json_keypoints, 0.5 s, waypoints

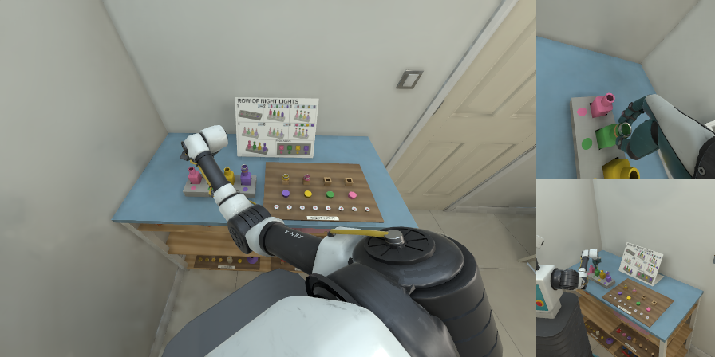R 653 -107 133, 0 0 -100, 98 21 0, 22, tips 14 27 124, 24 64 125, 7 65 125, -11 43 56, -22 42 51. Base. Head -32 49. Camera 60 -43 680, 56 -34 -76, -52 -85 0
{"arm": {"points": [652.7, -107.5, 253.4, 632.2, -111.6, 133.3, 673.4, -102.6, 133.4], "thumb": [14.0, 27.4, 123.8], "index": [24.4, 63.7, 125.1], "middle": [6.8, 65.4, 124.6], "ring": [-10.6, 42.9, 55.6], "little": [-22.1, 41.7, 50.9]}, "base": [0.0, 0.0, 0.000], "head": [-0.551, 0.854]}

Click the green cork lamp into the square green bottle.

{"arm": {"points": [653.4, -107.5, 260.6, 639.8, -110.2, 140.6, 666.7, -104.4, 140.6], "thumb": [18.1, 57.4, 112.8], "index": [21.3, 47.3, 119.6], "middle": [5.9, 51.6, 119.2], "ring": [-10.8, 43.2, 55.2], "little": [-21.7, 41.7, 50.9]}, "base": [-0.1, 0.0, 0.000]}
